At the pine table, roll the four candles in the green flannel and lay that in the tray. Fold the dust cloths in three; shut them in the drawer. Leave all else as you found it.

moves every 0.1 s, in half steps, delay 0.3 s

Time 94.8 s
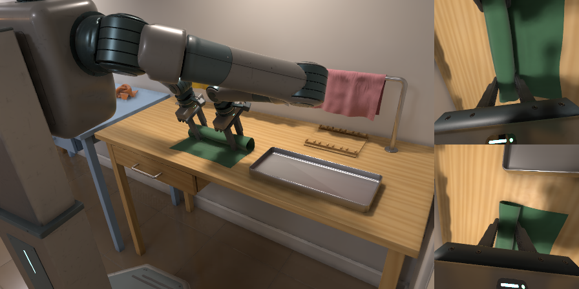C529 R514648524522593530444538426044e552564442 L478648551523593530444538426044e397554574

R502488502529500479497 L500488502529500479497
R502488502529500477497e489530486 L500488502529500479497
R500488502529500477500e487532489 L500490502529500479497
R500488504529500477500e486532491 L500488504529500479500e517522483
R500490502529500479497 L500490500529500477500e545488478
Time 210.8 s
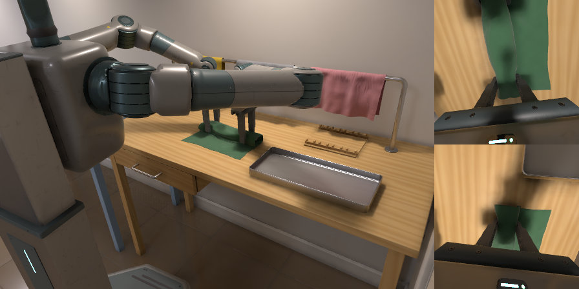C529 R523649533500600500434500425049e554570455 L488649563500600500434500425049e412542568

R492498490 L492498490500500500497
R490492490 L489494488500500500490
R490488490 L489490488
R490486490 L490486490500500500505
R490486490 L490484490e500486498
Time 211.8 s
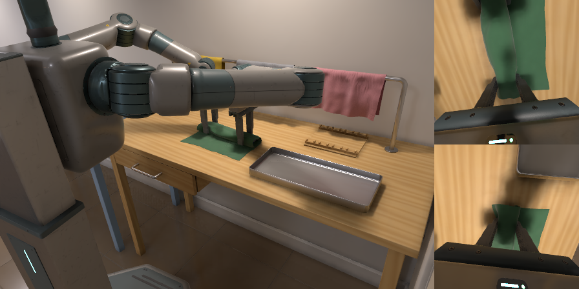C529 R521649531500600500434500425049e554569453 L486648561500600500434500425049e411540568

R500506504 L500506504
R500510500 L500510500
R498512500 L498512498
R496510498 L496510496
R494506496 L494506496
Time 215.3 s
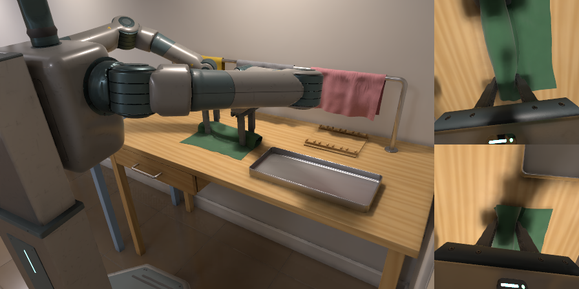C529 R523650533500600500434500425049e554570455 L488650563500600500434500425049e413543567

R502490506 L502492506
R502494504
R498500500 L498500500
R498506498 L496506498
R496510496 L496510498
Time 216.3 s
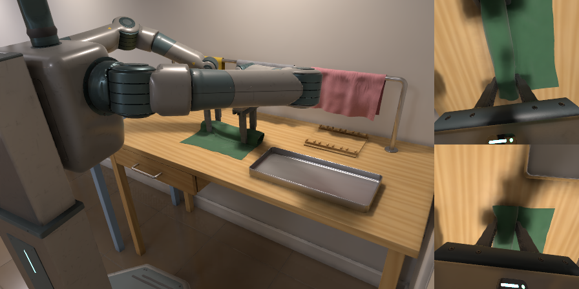C529 R524650535500600500434500425049e553570456 L490649565500600500434500425049e413543567

R504488508 L504488508
R506486508 L506486508
R506486508 L506486508
R504486508 L504488506
R504490506 L502492506
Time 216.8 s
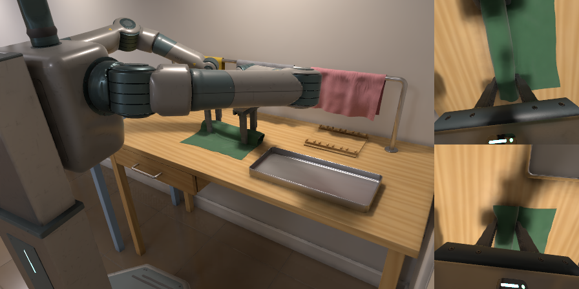C529 R525650536500600500434500425049e553570456 L490650566500600500434499425049e414544567

hold
R500500500 L498500500
R496506498 L496504498
R496510496 L496510496
R496512498e498502504 L496512498
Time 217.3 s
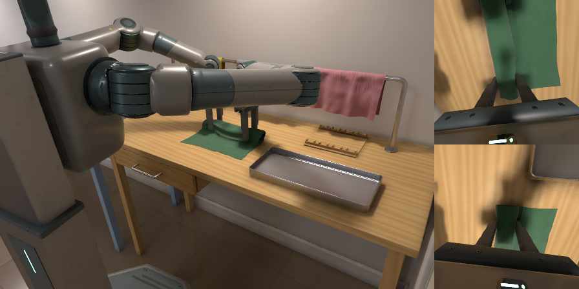C529 R526648537500600500434500425049e553569457 L492648567500600500434500425049e414544566

R498510498 L498510498
R498506500 L498506500
R500500502 L500500502
R502494506 L502494506
R504490508 L504490508
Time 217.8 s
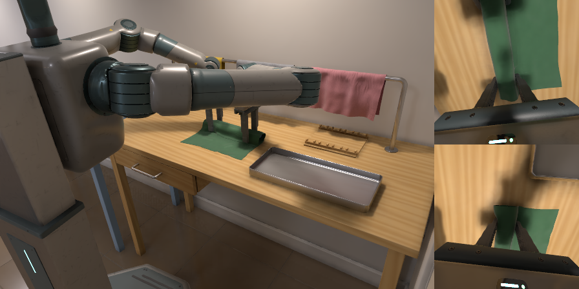C529 R526650537500600500434500425049e553570457 L491650567500600500434500425049e414545566

R506486510 L506488510
R506486508 L506486508
R504486508 L506486506
R502490504 L504490504
R500494504
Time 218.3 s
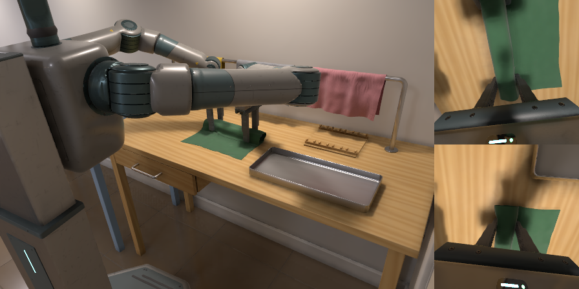C529 R527650538500600500434500425049e553569458 L492649568499600500434499425049e415546566

L498498502
hold
hold
R498502498 L496502500
R498506498 L496506498
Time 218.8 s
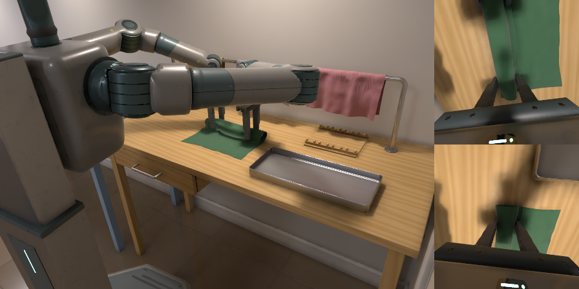C529 R528648539500600500434500425049e553569458 L494648569500600500434500425049e415546565

R498510498 L496510498
R498510498 L498512498
R498510500 L498512498
R498508500 L498510500
hold
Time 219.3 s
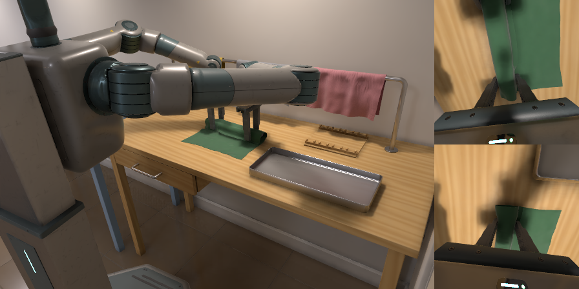C529 R528649539500600500434500425049e553569458 L493649569500600500434500425049e415546565

hold
hold
R498498498500500500496 L498498498500500498496
hold
L498498500500500498496
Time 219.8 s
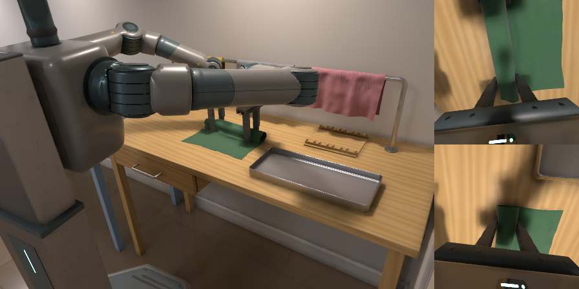C529 R528651539500600500434500425049e553570458 L493651569500600500434500425049e416548565

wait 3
L498498498500500500497
hold
hold
R498500500500500498518
hold
R498498500
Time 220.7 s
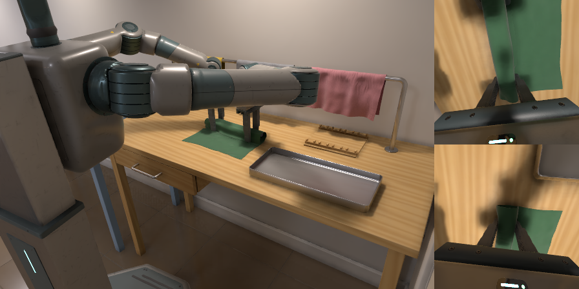C529 R528651539500600500434500425046e553570458 L493651569500600500434500425044e415547566

hold
R498494498
R498482498
R498464498
R496446500
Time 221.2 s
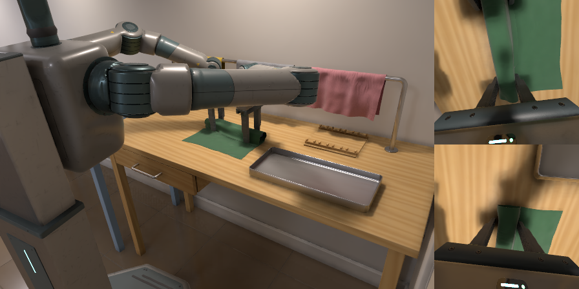C529 R528651539500600500434500425064e552570459 L493651569500600500434500425044e415547565

R496436500
R494436496
R494444494
R494462492
hold
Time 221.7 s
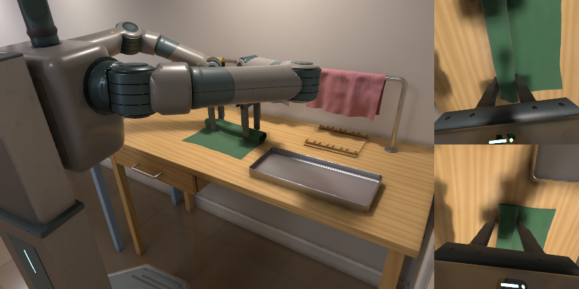C529 R528642539500600500434500425064e553567458 L493651569500600500434500425044e415547565

R496492498
R498496500
hold
hold
R484496495502500502480
R469494487504500506500
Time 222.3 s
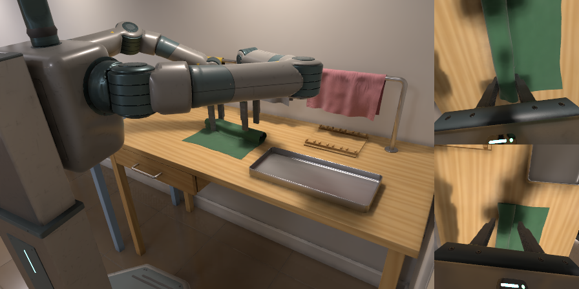C529 R527637538500600500434500425064e554564457 L494651569500600500434500425044e415547565

R447492479508500508500e507502478
R431492473511498512500e507504476
R419498474511498514500e507506476
R415506476511498516500
R415516480511498516500
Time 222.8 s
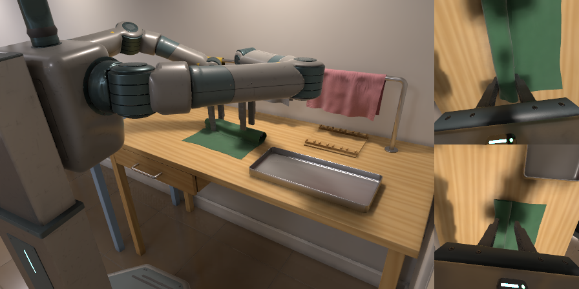C529 R522636536497600503434501425044e554564455 L494651569500600500434500425044e415547565

R415524482513498515500
R417530484513498513500
R419534486511498514500
R427542487509498512500
R439550489506498510500
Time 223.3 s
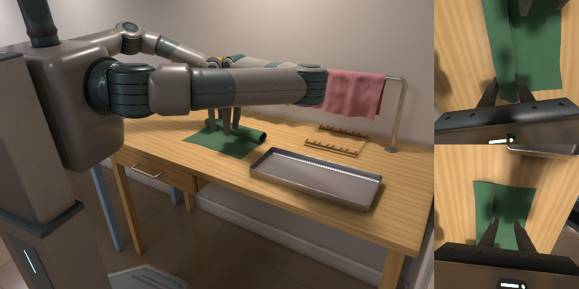C529 R506639532487599511435500424044e555567451 L494651569500600500434500425044e415547565

R460552492
R476546495
R490530498
hold
hold
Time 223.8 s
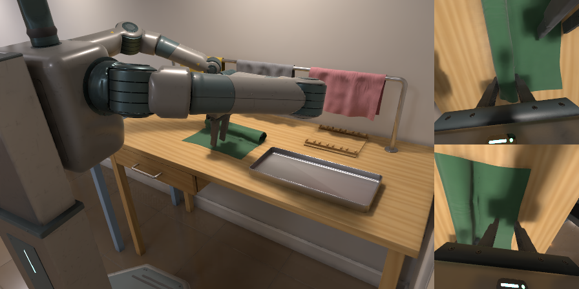C529 R493648530481597516436500423044e554575449 L494651569500600500434500425044e415548565

hold
R502500504500500500497
R504500508
R508500510
R508500510502500500497
R506500510
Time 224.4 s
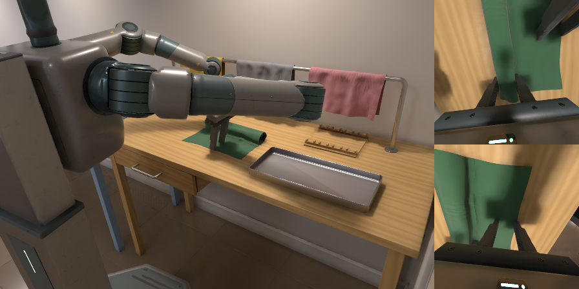C529 R493651530480597516436500423044e554577449 L493651569500600500434500425044e416548565

R506500508500500500497
R504500508
R504500508500500498497
R504500506
R504500506500500498497
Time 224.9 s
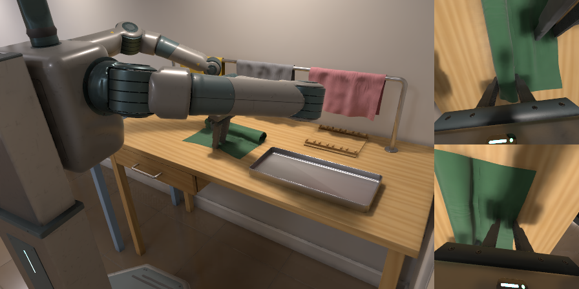C529 R494651531480596517436500423035e554577450 L493651569500600500434500425044e416548565

R504500506
R502500506500500500497
R502500504
R500500502500500500497
hold
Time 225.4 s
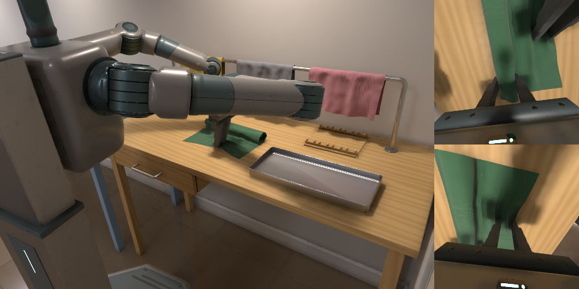C529 R495651533480597516436500423029e554577451 L493651569500600500434500425044e416548565

R500500500500500498497
hold
R498500500500500500497
R498500498500500500500
R498500498500500500497
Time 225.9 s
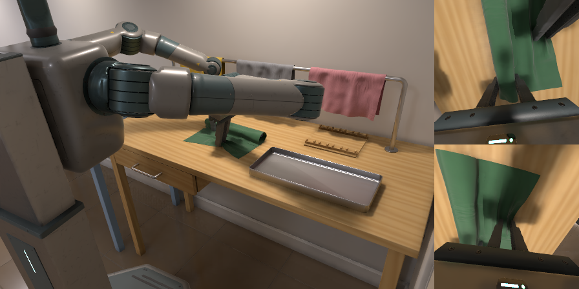C529 R496651534480597516436500423020e554577451 L493651569500600500434500425044e416548565

hold
R498500498500500500497
hold
R498500500500500500497
hold
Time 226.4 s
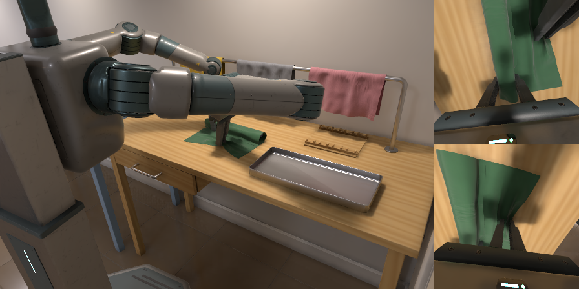C529 R496651534480597517436500423015e554577451 L493651569500600500434500425044e415548565

R498500500500500498497
hold
hold
hold
R498494498
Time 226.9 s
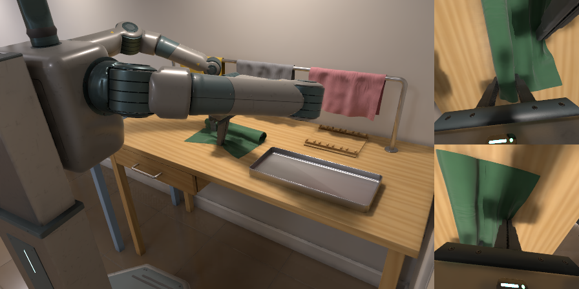C529 R496651534480597517436500423003e554577451 L493651569500600500434500425044e415548565

R500486500
R502472502
R504460506
R509452512
R513450517e503470512
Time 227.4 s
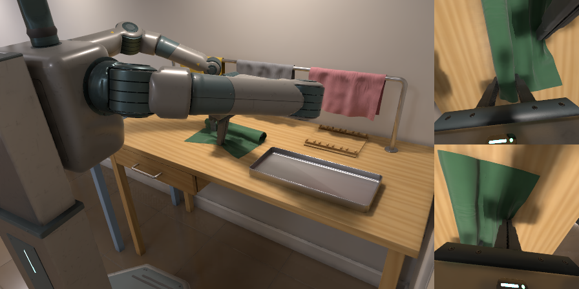C529 R496650534480597517436500423002e554576451 L494651569500600500434500425044e415548565

R519450525500502500500
R523452529500504500500
R528456535
R532462539500504500500
R536472542
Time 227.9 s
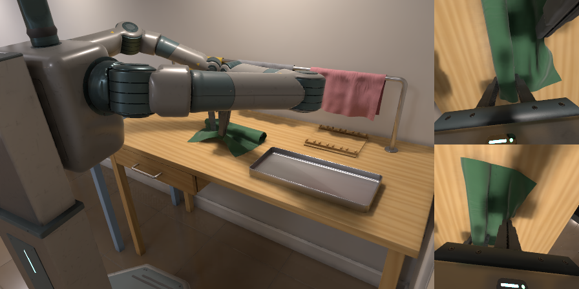C529 R499641537481597517436500424002e554571452 L494651569500600500434500425044e415547565

R538480544
R536490546
R534498544
R532508541 L498500498502500500500
R528514535
